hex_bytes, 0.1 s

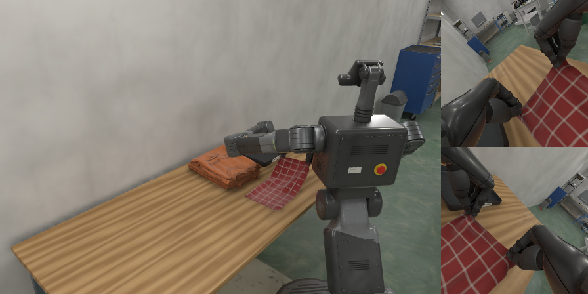R 484 861 1633, -4 99 13, 26 -11 96, 0, tips 15 48 123, 24 48 125, 3 51 126, -13 47 121, -28 49 109. L 361 863 1718, 13 99 1, -80 11 -59, 0, tips 16 -43 125, 23 -53 127, 4 -50 126, -13 -47 121, -28 -49 109. Base. Camera 992, 1 43 90, 100 -2 0

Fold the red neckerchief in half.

7EC8497737E7812792FE78008008008008008008008008008008008008008008008117DB7758327EB7B3FFF800800800800800800800800800800800800800800800800800800
